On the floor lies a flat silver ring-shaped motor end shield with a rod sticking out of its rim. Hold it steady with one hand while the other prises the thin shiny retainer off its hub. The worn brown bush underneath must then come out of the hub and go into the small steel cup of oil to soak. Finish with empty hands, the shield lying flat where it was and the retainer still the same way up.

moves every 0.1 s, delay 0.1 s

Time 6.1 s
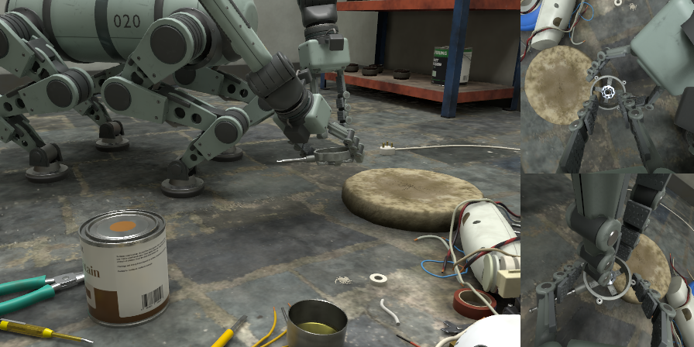C518 R536564475552567553580484442090e455454430 L534551478514596477408504462036e512458569

hold
hold
L500504499
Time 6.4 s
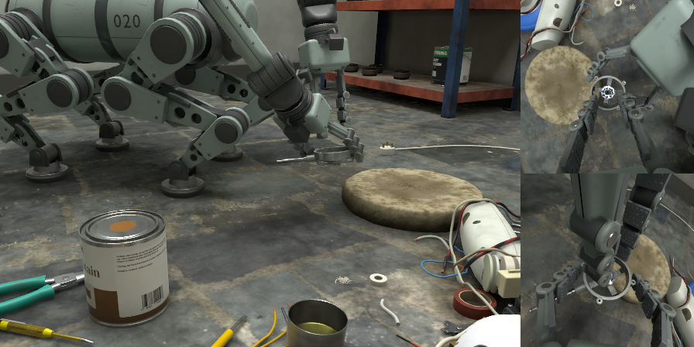C518 R536563475552567553580484442090e455454430 L534550478514596477408504462036e512458569

L500509498500500499500
L500513498
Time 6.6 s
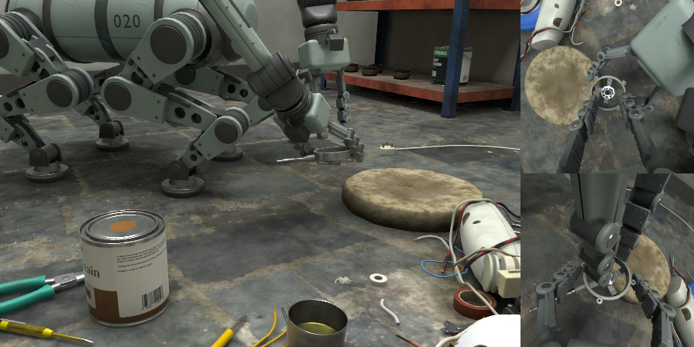C518 R536563475552567553580484442090e455454430 L535551477514596477408504462036e511459568

L502515498
L502513498
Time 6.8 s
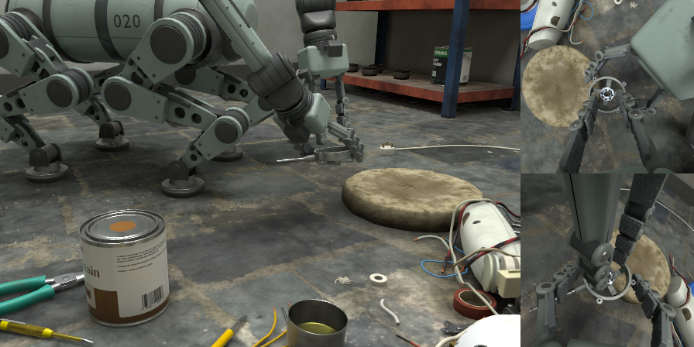C518 R536563475552567553580484442090e455454430 L534554477514596477408505462036e510459566

L501510498
L501508499
